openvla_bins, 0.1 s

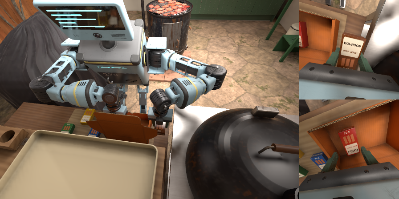R -169 131 814, 5 75 65, 97 13 -21, 71. L 55 129 764, 6 61 79, 99 9 -14, 54. Base. Camera 1642, -5 -62 -78

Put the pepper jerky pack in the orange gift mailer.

117 123 126 126 146 138 165 111 125 129 128 128 128 115 128 128 128
